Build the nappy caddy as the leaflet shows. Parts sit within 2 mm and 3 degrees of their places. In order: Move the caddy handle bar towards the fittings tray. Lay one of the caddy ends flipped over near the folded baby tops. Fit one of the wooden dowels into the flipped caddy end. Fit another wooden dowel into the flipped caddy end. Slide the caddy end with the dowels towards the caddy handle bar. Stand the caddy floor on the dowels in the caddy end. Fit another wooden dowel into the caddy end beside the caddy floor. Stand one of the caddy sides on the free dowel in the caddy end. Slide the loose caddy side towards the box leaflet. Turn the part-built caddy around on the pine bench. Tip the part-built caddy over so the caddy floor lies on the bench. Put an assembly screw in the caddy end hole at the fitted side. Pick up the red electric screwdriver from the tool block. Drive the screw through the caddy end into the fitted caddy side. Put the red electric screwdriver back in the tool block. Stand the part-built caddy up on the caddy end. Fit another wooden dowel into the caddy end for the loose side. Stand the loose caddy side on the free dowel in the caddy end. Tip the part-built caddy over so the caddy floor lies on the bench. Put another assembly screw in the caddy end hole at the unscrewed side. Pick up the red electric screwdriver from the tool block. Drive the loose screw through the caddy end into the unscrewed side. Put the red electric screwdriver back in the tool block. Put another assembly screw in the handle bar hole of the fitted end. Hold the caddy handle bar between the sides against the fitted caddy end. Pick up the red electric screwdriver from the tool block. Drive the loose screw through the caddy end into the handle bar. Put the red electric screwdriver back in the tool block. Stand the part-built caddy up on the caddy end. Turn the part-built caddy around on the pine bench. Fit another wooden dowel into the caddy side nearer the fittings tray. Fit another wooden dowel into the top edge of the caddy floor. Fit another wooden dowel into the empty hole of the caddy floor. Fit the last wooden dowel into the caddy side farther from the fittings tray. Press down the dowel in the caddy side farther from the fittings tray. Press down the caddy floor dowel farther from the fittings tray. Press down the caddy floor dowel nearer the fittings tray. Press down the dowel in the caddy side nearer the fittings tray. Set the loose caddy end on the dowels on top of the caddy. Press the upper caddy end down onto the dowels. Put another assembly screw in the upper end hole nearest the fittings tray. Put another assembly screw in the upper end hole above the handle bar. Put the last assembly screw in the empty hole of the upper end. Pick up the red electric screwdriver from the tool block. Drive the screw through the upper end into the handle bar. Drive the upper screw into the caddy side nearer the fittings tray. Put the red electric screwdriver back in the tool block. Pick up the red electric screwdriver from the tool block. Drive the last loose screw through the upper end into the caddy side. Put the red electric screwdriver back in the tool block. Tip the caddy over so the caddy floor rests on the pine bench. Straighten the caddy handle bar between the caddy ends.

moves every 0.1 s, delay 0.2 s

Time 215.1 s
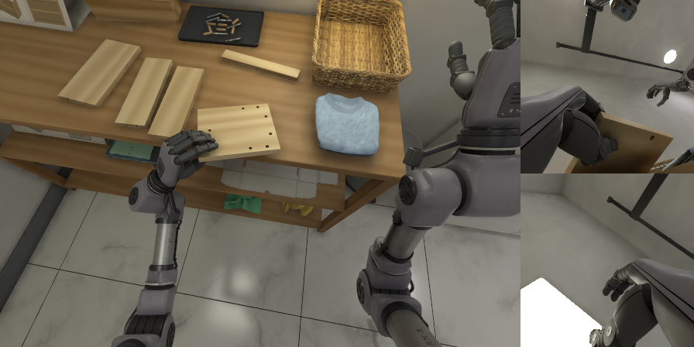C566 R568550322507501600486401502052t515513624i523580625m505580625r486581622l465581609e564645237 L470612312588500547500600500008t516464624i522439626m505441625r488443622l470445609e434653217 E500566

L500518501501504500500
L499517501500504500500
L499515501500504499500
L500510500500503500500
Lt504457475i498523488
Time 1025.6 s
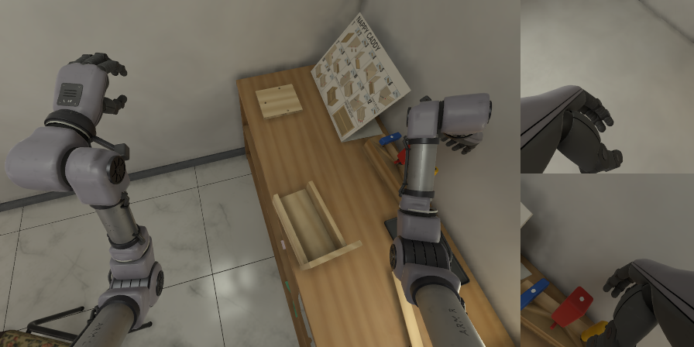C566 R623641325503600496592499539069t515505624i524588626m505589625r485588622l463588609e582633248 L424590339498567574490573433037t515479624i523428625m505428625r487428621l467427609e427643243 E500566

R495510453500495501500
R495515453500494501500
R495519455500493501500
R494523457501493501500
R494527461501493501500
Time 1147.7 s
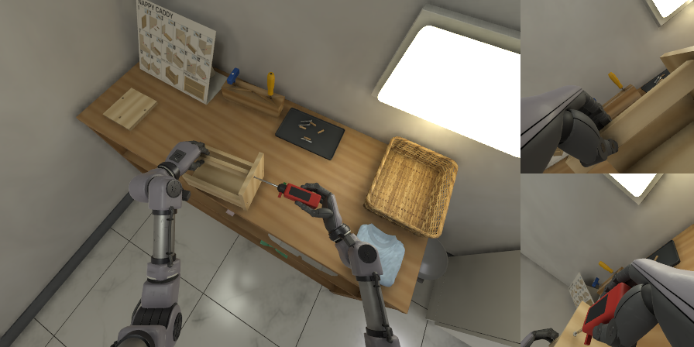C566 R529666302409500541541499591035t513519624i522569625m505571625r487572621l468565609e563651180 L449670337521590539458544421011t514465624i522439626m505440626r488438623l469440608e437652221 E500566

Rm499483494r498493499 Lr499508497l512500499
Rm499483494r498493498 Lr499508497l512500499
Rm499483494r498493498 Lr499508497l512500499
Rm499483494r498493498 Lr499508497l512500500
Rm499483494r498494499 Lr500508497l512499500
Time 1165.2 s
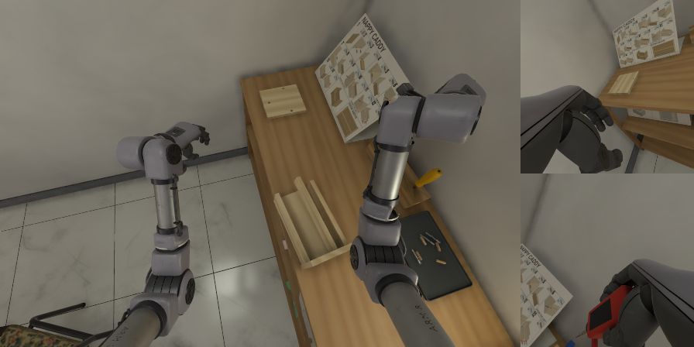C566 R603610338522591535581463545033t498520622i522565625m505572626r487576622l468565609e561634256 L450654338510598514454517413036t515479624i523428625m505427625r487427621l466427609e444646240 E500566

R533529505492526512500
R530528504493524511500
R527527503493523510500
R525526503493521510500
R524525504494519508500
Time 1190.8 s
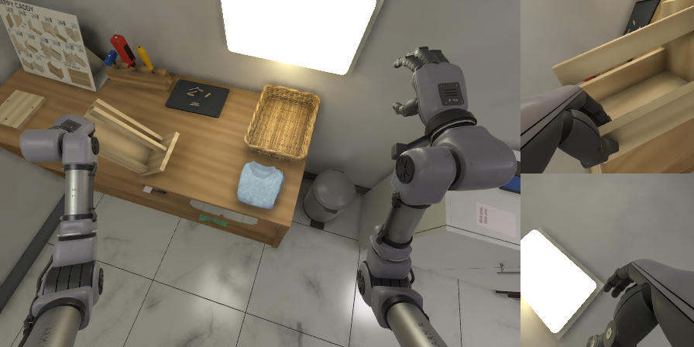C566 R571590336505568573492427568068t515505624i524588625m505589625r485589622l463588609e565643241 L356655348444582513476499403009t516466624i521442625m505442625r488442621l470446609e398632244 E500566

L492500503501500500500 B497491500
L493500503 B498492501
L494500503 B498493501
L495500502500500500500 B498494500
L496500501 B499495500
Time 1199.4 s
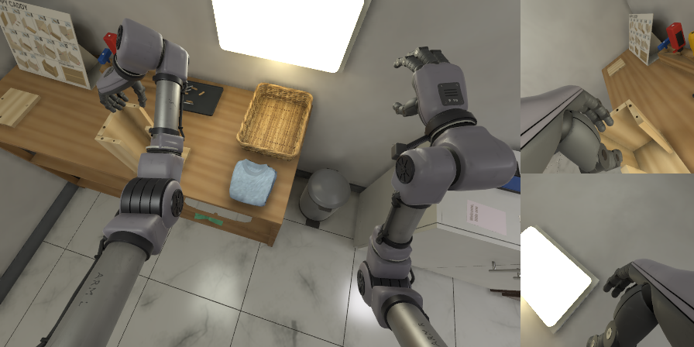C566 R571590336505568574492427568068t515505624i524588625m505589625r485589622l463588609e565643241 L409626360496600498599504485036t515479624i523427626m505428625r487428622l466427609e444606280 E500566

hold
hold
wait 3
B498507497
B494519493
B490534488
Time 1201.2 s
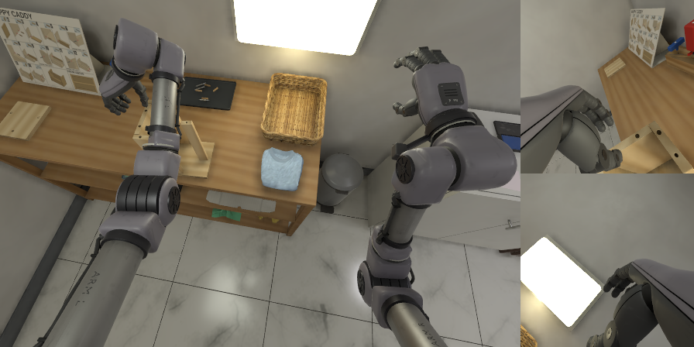C566 R571590336505568573493427568068t515505624i524588625m505589625r485589622l463588609e563643240 L409627360500600500599500489036t515479624i523427626m505428625r487428622l466427609e443605280 E500566

hold
L502500501
hold
hold
hold
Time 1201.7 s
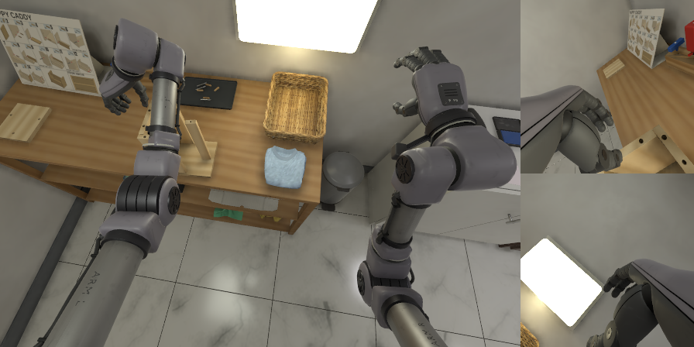C566 R571590336505568573492427568068t515505624i524588625m505589625r485589622l463588609e564643241 L409627360500600500599500489036t515479624i523427626m505428625r487428622l466427609e444605281 E500566

hold
L500510500
L500519500
L501525500
L501523500
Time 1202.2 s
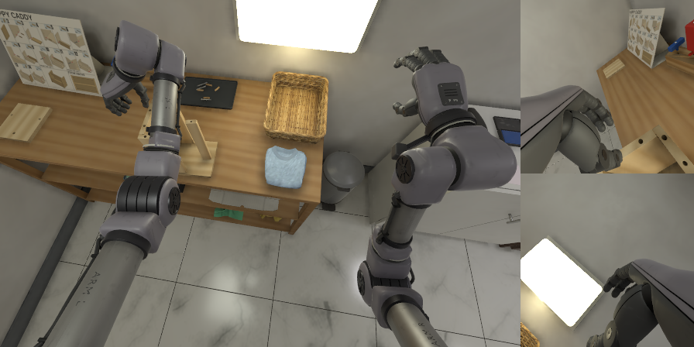C566 R571590336505568573492427568068t515505624i524588625m505589625r485589622l463588609e565643241 L409631360500600500599500489036t515479624i523427626m505428625r487428622l466427609e444606280 E500566

L500515500
hold
hold
L500500500
hold
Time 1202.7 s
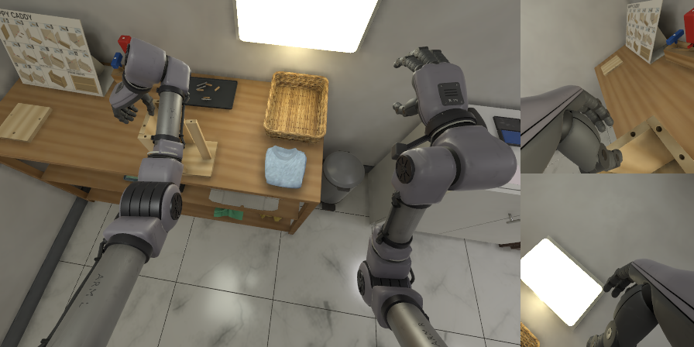C566 R571590336505568573492427568068t515505624i524588625m505589625r485589622l463588609e564643241 L409637360500600500599500489036t515479624i523427626m505428625r487428622l466427609e444609279 E500566

hold
hold
L501500500
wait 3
L500510500
L500520500
L501527499
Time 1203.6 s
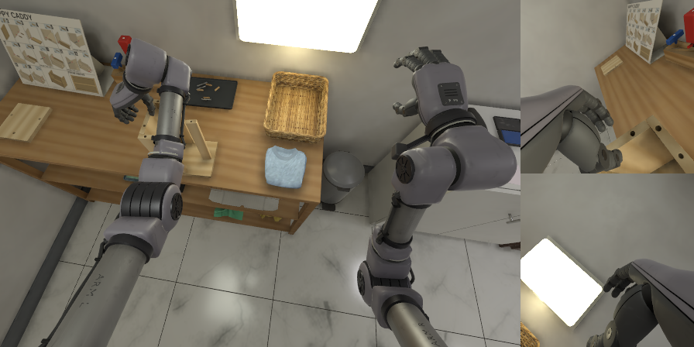C566 R571590336505568573492427568068t515505624i524588625m505589625r485589622l463588609e565643241 L409637360500600500599500489036t515479624i523427626m505428625r487428622l466427609e444609278 E500566

L501526499
L501522500
L500517500500501500500
L500509500
hold
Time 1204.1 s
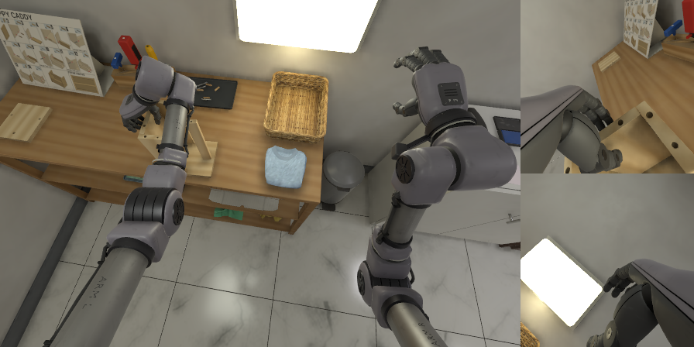C566 R571590336505568573492427568068t515505624i524588625m505589625r485589622l463588609e564643241 L410649360500600500599500489036t515479624i523427626m505428625r487428622l466427609e444612277 E500566

hold
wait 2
Lt500498500i500502500m500501500r500503500l500501500
Lt500495500i499506500m500505500r501506500l501504500
hold
Lt500496500i499506500m500505500r501506500l501505500
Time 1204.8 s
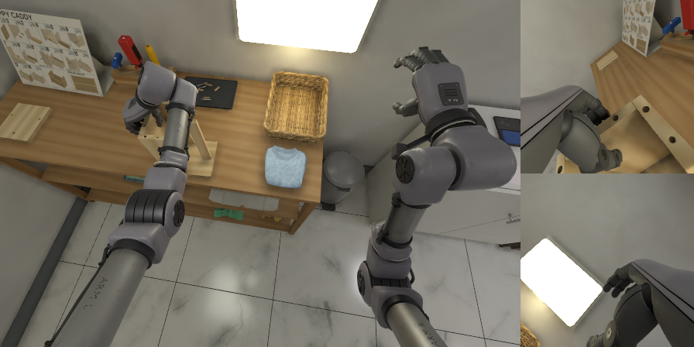C566 R571590336505568573492427568068t515505624i524588625m505589625r485589622l463588609e565643241 L410651360500600500599500488033t515477624i523429626m505429625r487430622l467428610e444613276 E500566

Lt500496500i499506500m500505500r501506500l501505500
Li499506500m500505500r501506500l501505500
Lt500496500i499506500m500505500r501506499l501505500
Lt500496500i499506500m500505500r501506499l501506500
Lt500496500i499506499m500505500r501506500l501506500
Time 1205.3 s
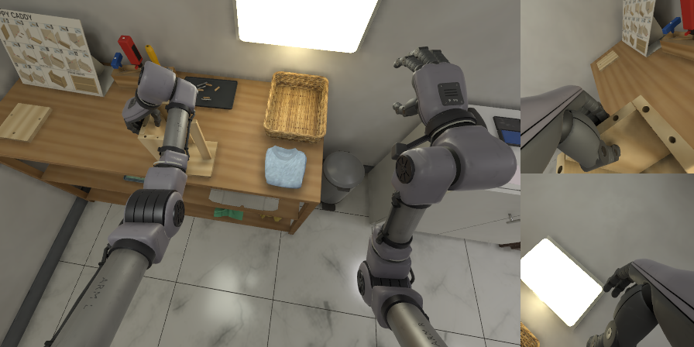C566 R571590336505568573492427568068t515505624i524588625m505589625r485589622l463588609e565643241 L410651360500600500599500488018t515471624i522439626m505437625r488439622l468436610e444613276 E500566

Lt500496500i500501499m500505500r500501500l501506500
Lt500501500m500505500r500499500l501506500
Lt500498500i500502500m500501500r500502499l501505500
Lt502481493i499512496m500504497r500504498l500502499
Lt505463483i498521492m500509495r500506498l500504499
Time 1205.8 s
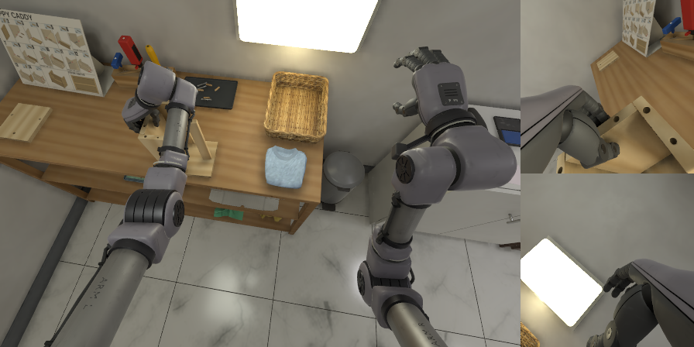C566 R571590336505568573492427568068t515505624i524588625m505589625r485589622l463588609e565643241 L409651360500600500599500488013t515470625i522441625m505442626r488441622l470443610e444613276 E500566

Lt507453473i498526487m500513493r501507497l500505499
Lt507455474l500504499
Lt507455473i498527486m500514493l500505499
Ll500506498
Ll500505499
L501500501500500500500l500505499
L502500503500504500500
L503500507500509500500l500505498
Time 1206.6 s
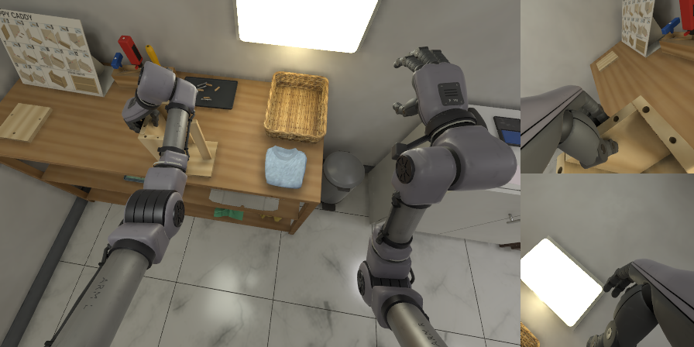C566 R571590336505568573492427568068t515505624i524588625m505589625r485589622l463588609e565643241 L409651360500600500599500487009t514466624i521443625m505442625r488442622l470443610e444613276 E500566

L504500511500515499500l500505498
L504500513500518499500l499504499
L504500512500519500500m500513494l499502500
L505500512500520500500l498501500
L506500512500520500500l499502500
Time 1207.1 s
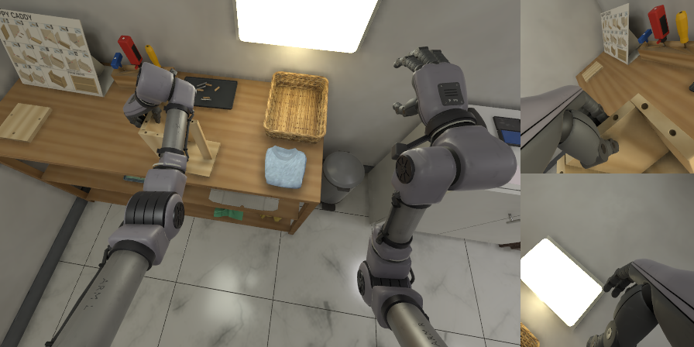C566 R571590336505568573492427568068t515505624i524588625m505589625r485589622l463588609e565643241 L411651365500600500593500463008t515466624i521442626m505443625r488444621l470446609e443614275 E500566

L507500512501520500500l499502499
L508500511501520500500l498502499
L509500510500520500500i498529485r500504499l498502499
L510500510500520500500l498500500
L510500510500520500500t506456474l498499500
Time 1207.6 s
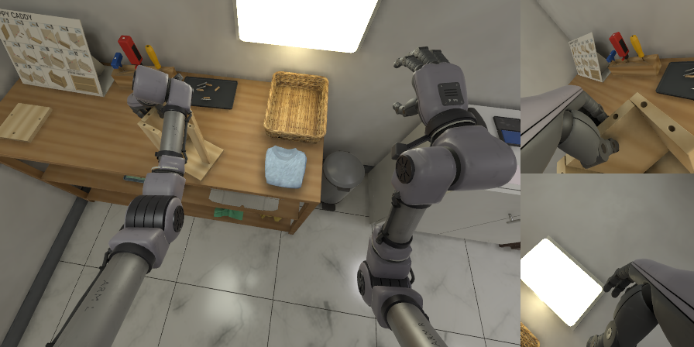C566 R571590336505568573492427568068t515505624i524588625m505589625r485589622l463588609e565643241 L415651371500600500575500433008t516466624i521442626m505443625r488445621l471447608e443616274 E500566

L511500508500520500500l499500500
L512500507500520500500
L512500506500520500500
L512500506500520499500
L512500505500520499500
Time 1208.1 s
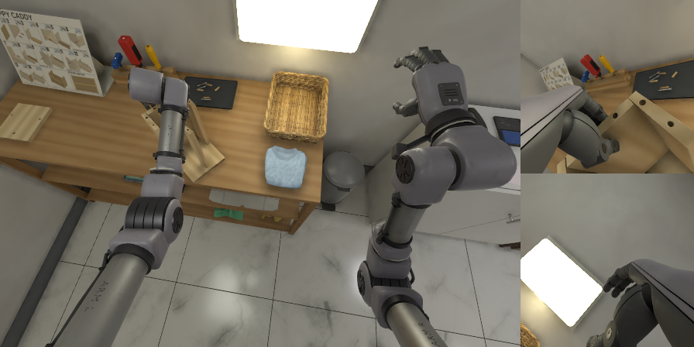C566 R571590336505568573492427568068t515505624i524588625m505589625r485589622l463588609e565643241 L421651375500600500547501412008t517466624i521442626m505444625r489446621l471446608e442617274 E500566

L513500504500521500500
L513500503500521500500
L513500503500520500500
L513500502499520500500t504456474r500503499
L514500501499520500500
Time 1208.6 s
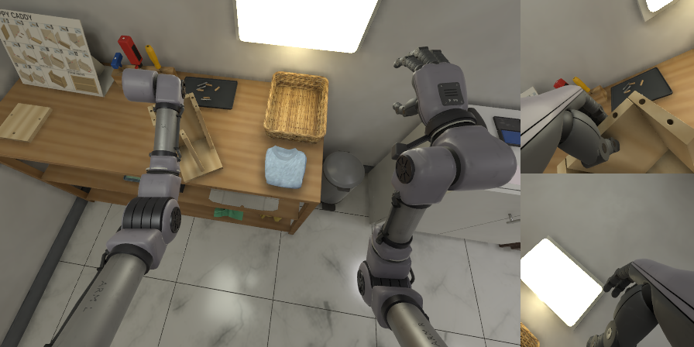C566 R571590336505568573492427568068t515505624i524588625m505589625r485589622l463588609e565643241 L427651377500600501514501401008t517466624i521442626m505444625r489446621l471447608e441617274 E500566

L513500499500520500500
L514500498500521500500
L513500497500520500500
L513500497499520499500
L513500496499520499500t503457474
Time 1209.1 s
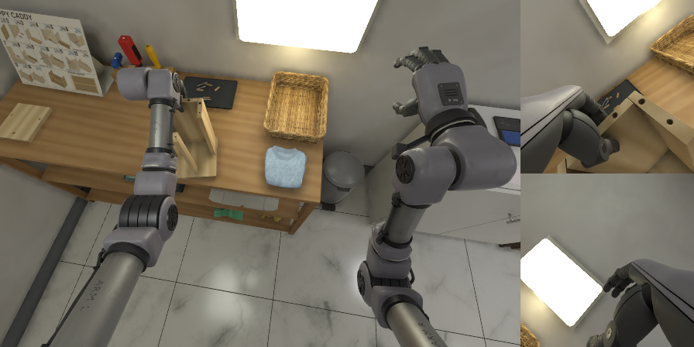C566 R571590336505568573492427568068t515505624i524588625m505589625r485589622l463588609e565643241 L434651377500600501479500402008t517466624i521442626m505444625r489446621l471447608e439616275 E500566

L512500496500520500500
L512500495500520500500
L511500493500520500500
L511500492500520500500
L511500492500520500500
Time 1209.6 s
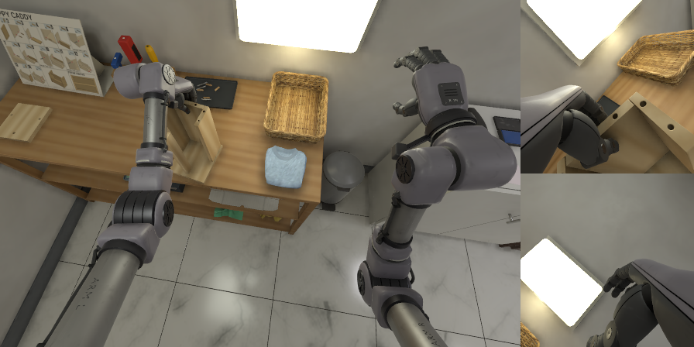C566 R571590336505568574492427568068t515505624i524588625m505589625r485589622l463588609e565643241 L440651374500600501446501416008t516466624i521442626m505443625r489445621l471447608e438613276 E500566

L511500491499520500500
L509500491499520500500
L508500490500520500500
L508500490500520500500
L507500489499520500500
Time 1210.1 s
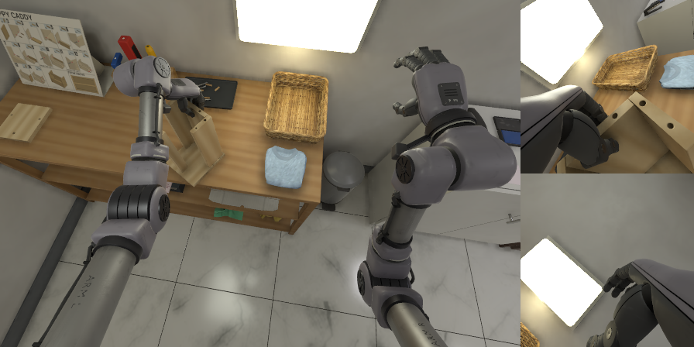C566 R571590336505568574492427568068t515505624i524588625m505589625r485589622l463588609e565643241 L445651370500600501421501439008t516466624i521442626m505443625r489445621l471446608e437610278 E500566

L507500488499520500500
L506500487500520501500
L505500487500520501500
L504500488499520500500t503457475i497530484
L503500488499520500500
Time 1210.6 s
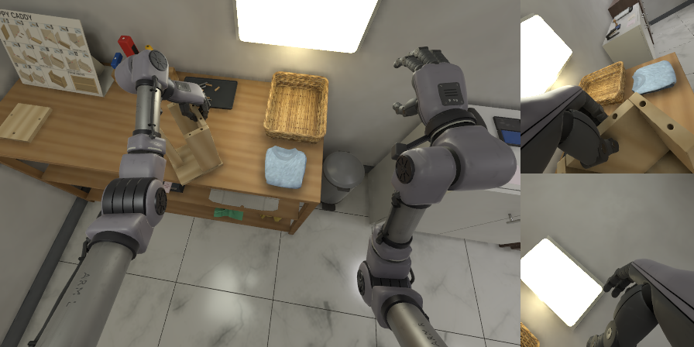C566 R571590336505568573492427568068t515505624i524588625m505589625r485589622l463588609e564643241 L449651364500600501405500470008t515466624i521442626m505443625r489445622l471446608e437606280 E500566

L502500487500520500500
L502500486500520500500
L500500486500520500500
L500500488499518501500
L500500496499506501500
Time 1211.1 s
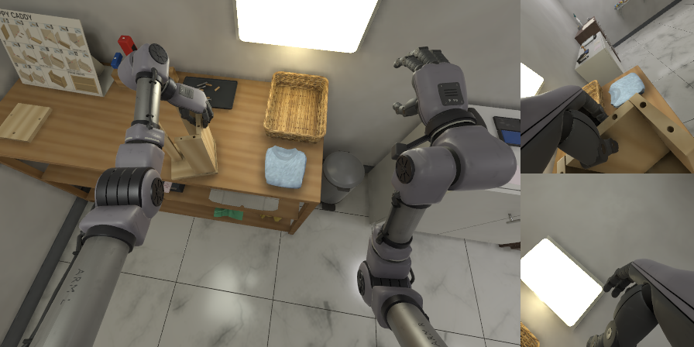C566 R571590336505568574492427568068t515505624i524588625m505589625r485589622l463588609e564643241 L450651357501600501400501505008t515466624i521442626m505443625r488444622l470446609e437599283 E500566

L501500504500494500500
L500500507500489500500
L500500506500491500500
hold
L499500502
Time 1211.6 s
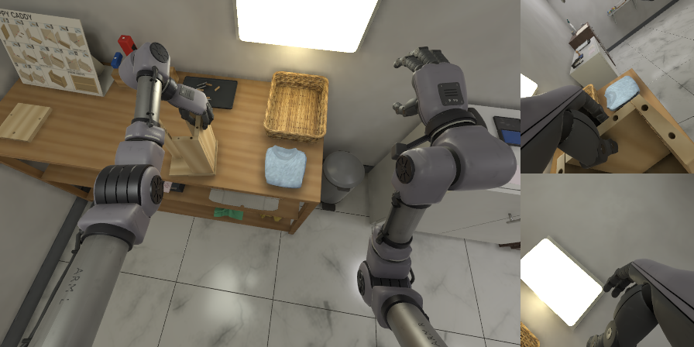C566 R571590336505568573492427568068t515505624i524588625m505589625r485589622l463588609e564643241 L450651358501600500400501502008t514466624i521443626m505443625r488443622l470444609e437599283 E500566

L499500501500499500500
hold
hold
Lt504466485i498522489m500510495r500505498
Lt501488496i499508497m500503498r500502500l500501500
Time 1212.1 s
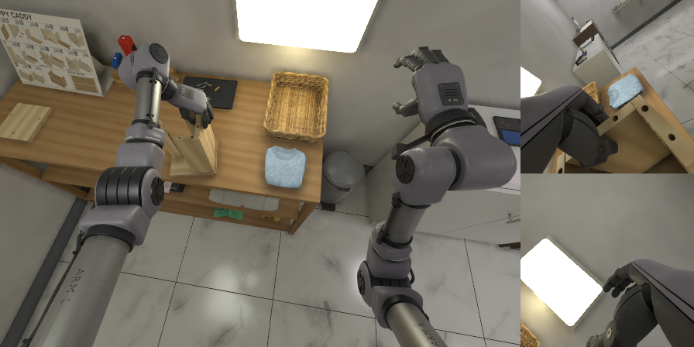C566 R571590336505568573492427568068t515505624i524588625m505589625r485589622l463588609e564643241 L450651358501600500400501500009t514467624i521443625m505443625r488443622l470444609e437600283 E500566

Lt500500499i500499500m500499500r500499500l500499500
Lt500500499
Lt499500500i500499500m500499500r500499500l500499500
Lt499500500r500499500l500499500
Lt500502500i500498500m500497500r500497500l499497500
Lt500505500i501493500m500493500r499494499l498491500
Lt501508500i501489499m500489499r499490499l498489500
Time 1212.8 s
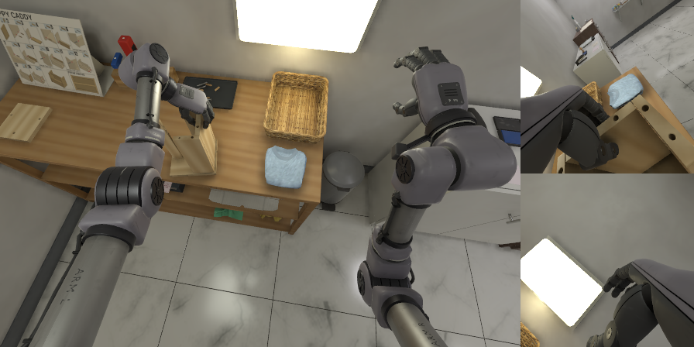C566 R571590336505568573492427568068t515505624i524588625m505589625r485589622l463588609e564643241 L450651358501600500400501500014t514469624i522440626m505440626r488441622l470442609e437600283 E500566

Lt501509501i501488499m500489500r499489500l498489500
Li501493499m500493500r499491500l498492500
Lt501503500i500497500
hold
hold
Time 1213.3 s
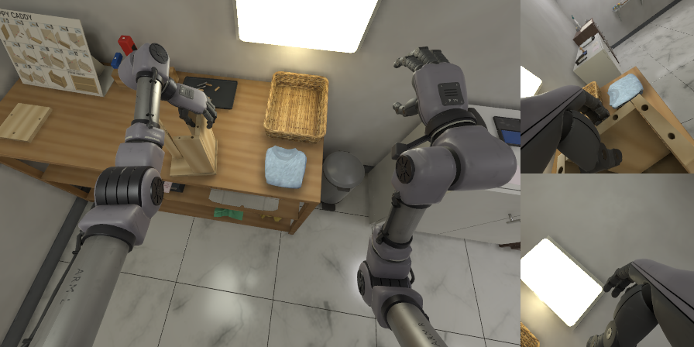C566 R571590336505568573492427568068t515505624i524588625m505589625r485589622l463588609e564643241 L450651358501600500400501500036t515479625i523428625m505428625r487428622l467428609e437600283 E500566

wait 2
L500490500
L501480500
L501474500
L501474500
L500478500
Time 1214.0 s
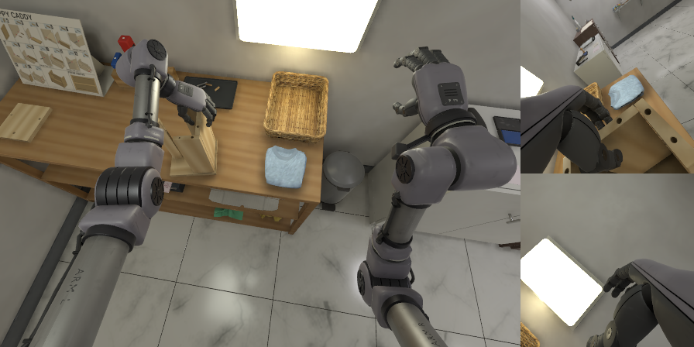C566 R571590336505568573492427568068t515505624i524588625m505589625r485589622l463588609e565643241 L450646358501600500400501500036t515479624i523427625m505428625r487427622l467427609e437600283 E500566

L500482500
L500491499
hold
hold
L500500500
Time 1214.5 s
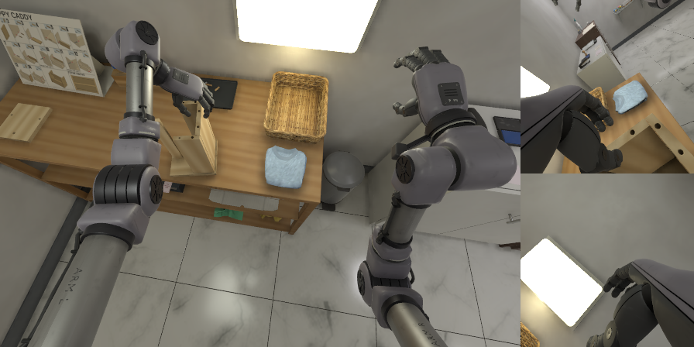C566 R571590336505568573492427568068t515505624i524588625m505589625r485589622l463588609e565643241 L450637358501600500400501500036t515479624i523427625m505428625r487427622l467427609e437599283 E500566

R500497500 L500499501
R500484500 L500495501
R500468501 L500491500
R500452501 L500486501
R500444500 L500484501
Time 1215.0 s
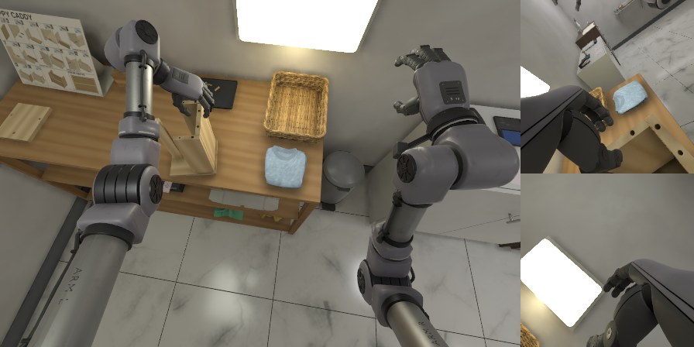C566 R571586336505568573492427568068t515505624i524588625m505589625r485589622l463588609e565640246 L450636358501600500400501500036t515479624i523427625m505428625r487427622l467427609e437598284 E500566

R500438500 L500482500
R500439500 L500484500
R500445500 L500487500
R500452500 L500489500
R500462500 L500495500
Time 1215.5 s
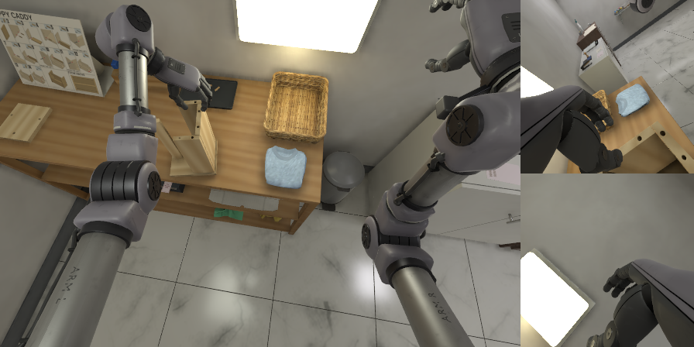C566 R571557336505568573492427568068t515505624i524588625m505589625r485589622l463588609e564618269 L450628358501600500400501500036t515479624i523427625m505428625r487427622l467427609e437596284 E500566

R500474499 L500502499
R500486499 L500505499
hold
hold
hold
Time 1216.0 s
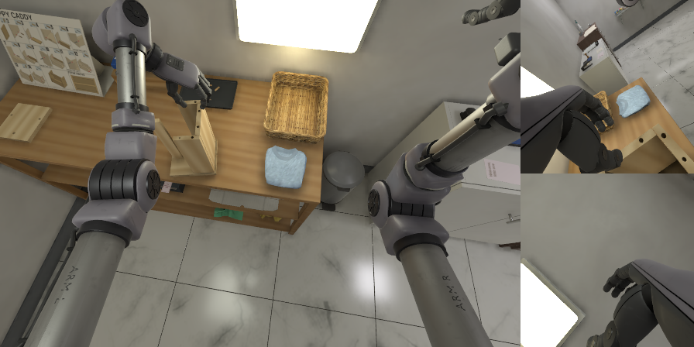C566 R571543336505568573492427568068t515505624i524588625m505589625r485589622l463588609e563607277 L450627358501600500400501500036t515479624i523427625m505428625r487427622l467427609e437596285 E500566

hold
hold
hold
R500500501
hold
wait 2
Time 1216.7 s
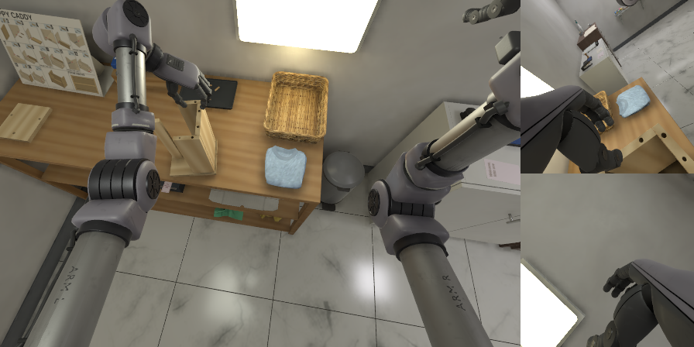C566 R571543336505568573492427568068t515505624i524588625m505589625r485589622l463588609e563607277 L450627358501600500400501500036t515479624i523427625m505428625r487427622l467427609e437596285 E500566

B502500502
B509500510
B519501520
B529503532
B539504542
B547505552
R500500501 B554506559
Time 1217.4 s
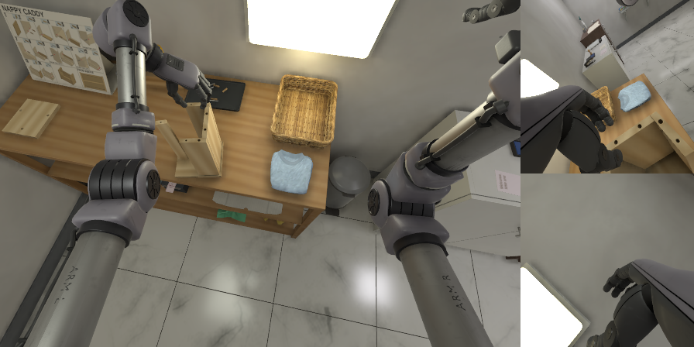C566 R571543336505568573492427568068t515505624i524588625m505589625r485589622l463588609e561607280 L450627358501600500400501500036t515479624i523427625m505428625r487427622l467427609e435596286 E500566

B561508567
B565509572
B570510578
B572510580
B573510580
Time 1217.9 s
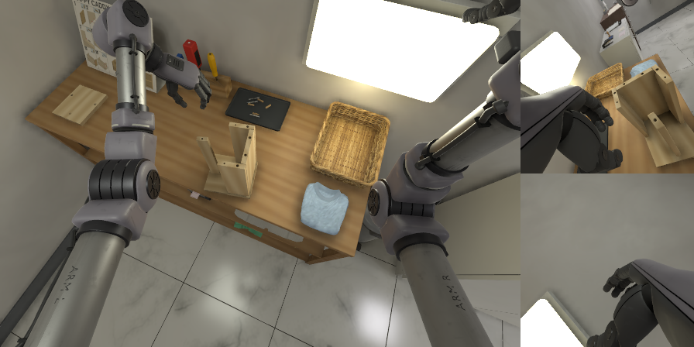C566 R571543336505568573492427568068t515505624i524588625m505589625r485589622l463588609e560607282 L450627358501600500400501500036t515479624i523427625m505428625r487427622l467427609e434596287 E500566

B573510580
B569510576
B566509573
B561508568
B554507561
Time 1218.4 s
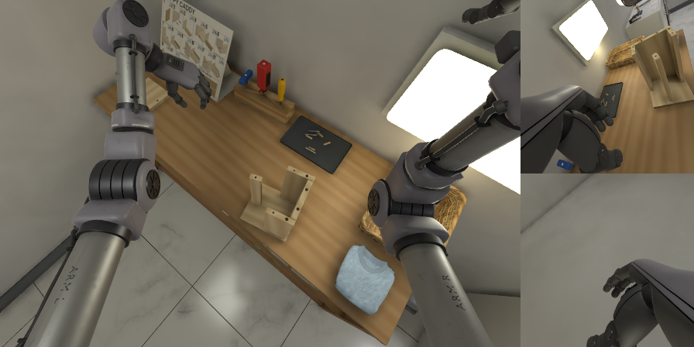C566 R571543336505568573492427568068t515505624i524588625m505589625r485589622l463588609e561607282 L450627358501600500400501500036t515479624i523427625m505428625r487427622l467427609e434596286 E500566

B547505552
B539504543
B529503531
B519502521
B509500510
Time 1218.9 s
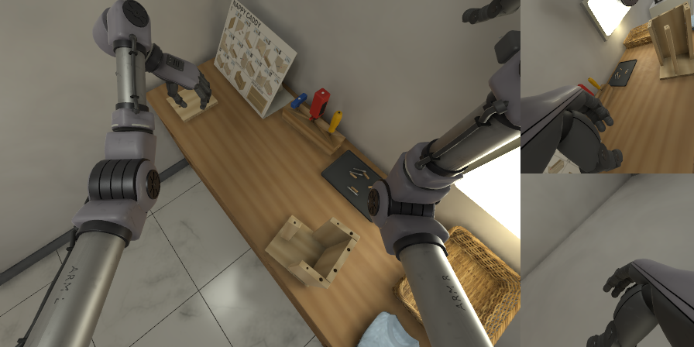C566 R571543336505568573492427568068t515505624i524588625m505589625r485589622l463588609e562607278 L450627358501600501400501500036t515479624i523427625m505428625r487427622l467427609e436596285 E500566

hold
hold
hold
hold
hold
